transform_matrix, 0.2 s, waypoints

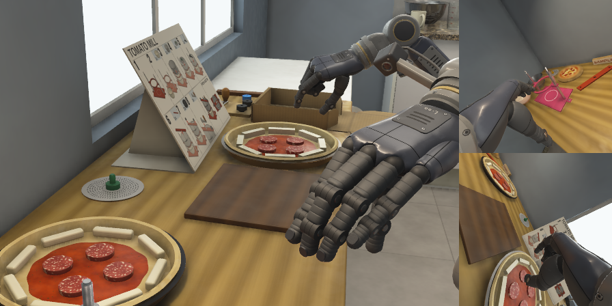R 528 -226 1004, 43 -7 -90, 72 63 29, 33, tips 15 14 125, 15 80 125, 6 44 74, -10 40 66, -21 39 60. L 354 485 1085, 28 29 -91, -44 -81 -39, 96, tips 15 12 123, 21 -106 124, 4 -106 125, -13 -107 122, -28 -104 102. Base. Camera 304 924 1322, 31 -88 -35, -94 -34 2
right matrix: -0.546 0.722 0.426 0.528 0.775 0.628 -0.071 -0.226 -0.319 0.292 -0.902 1.004; gripper: 0.033; thumb: 0.015 0.014 0.125; index: 0.015 0.080 0.125; middle: 0.006 0.044 0.074; ring: -0.010 0.040 0.066; little: -0.021 0.039 0.060
left matrix: 0.853 -0.438 0.284 0.354 -0.511 -0.809 0.289 0.485 0.103 -0.392 -0.914 1.085; gripper: 0.096; thumb: 0.015 0.012 0.123; index: 0.021 -0.106 0.124; middle: 0.004 -0.106 0.125; ring: -0.013 -0.107 0.122; little: -0.028 -0.104 0.102
base: 0.000 0.000 0.000

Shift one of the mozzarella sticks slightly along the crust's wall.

right matrix: -0.484 0.770 0.415 0.477 0.835 0.548 -0.043 -0.224 -0.260 0.326 -0.909 1.011; little: -0.021 0.039 0.059
left matrix: 0.853 -0.438 0.284 0.354 -0.512 -0.809 0.289 0.485 0.104 -0.392 -0.914 1.085
